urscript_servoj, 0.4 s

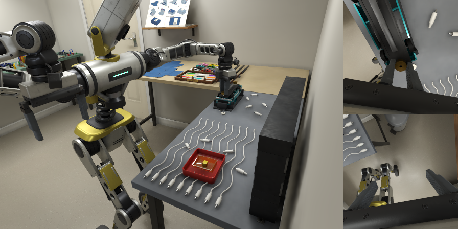R joints 3 113 25 119 -56 101 -143, 296 -338 258, 0 0 -100, 0 -100 0, 110. L joints 32 90 -26 110 -88 96 -97, 347 439 95, 0 0 -100, 89 -45 0, 25. Torso joints 340. Base. Camera 825 -531 510, -59 68 -45, 78 63 -7
servoj([0.0489, 1.9785, 0.4406, 2.0688, -0.9688, 1.7653, -2.4993]) # right
rq_move(0) # right
servoj([0.5602, 1.5641, -0.4540, 1.9204, -1.5429, 1.6693, -1.6863]) # left
rq_move(197) # left
set_torso([0.340])
set_base([0.000, 0.000, 0.0000])

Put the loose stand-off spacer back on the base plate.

servoj([0.5532, 1.5641, -0.4469, 1.9171, -1.5384, 1.6692, -2.6594]) # left
rq_move(210) # left
set_base([0.000, 0.000, -0.0001])
